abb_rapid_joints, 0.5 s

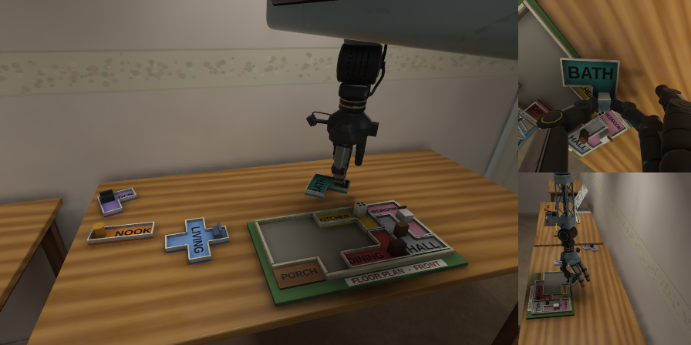R joints 9 62 -1 114 26 -1 4, 600 -108 128, 6 -4 -100, 76 -64 7, 15, tips 0 -21 175, 30 95 176, 0 18 176, -30 95 176. Torso joints 790. Camera -4 286 491, 85 -24 -47, -27 -96 1
MoveAbsJ [9.5,62.5,-1.4,114.2,26.1,-0.5,3.9], vmax, fine, tool0;
g_MoveTo 14.9;
Set_thumb [0.0,-20.7,174.5];
Set_index [30.3,94.8,176.5];
Set_middle [0.0,17.5,176.3];
Set_ring [-30.3,95.0,175.7];
Set_torso [789.8];

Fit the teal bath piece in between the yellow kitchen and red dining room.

MoveAbsJ [18.3,62.8,7.0,125.5,42.1,-13.6,23.7], vmax, fine, tool0;
g_MoveTo 0.3;
Set_thumb [0.0,6.9,161.0];
Set_index [30.3,94.7,176.5];
Set_middle [0.0,-21.5,154.4];
Set_ring [-30.3,95.3,176.1];
